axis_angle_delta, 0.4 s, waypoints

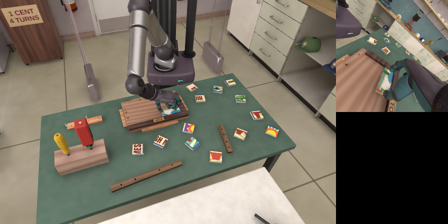R 452 12 905, -5 15 -99, -29 95 16, 58, tips 15 11 125, 24 83 126, 6 84 125, -10 40 66, -21 39 60. Base. Camera 1212 -4 1675, -69 1 -73, 2 100 0

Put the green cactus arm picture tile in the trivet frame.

position: -4.9 17.0 0.7; rotation: -0.46 -0.10 -0.88 10.8; gripper: 5.8; thumb: 0.0 0.0 0.0; index: 0.0 0.1 0.0; middle: 0.0 0.0 0.0; ring: 0.0 0.0 0.0; little: 0.0 0.0 0.0
base: 0.0 0.0 0.0
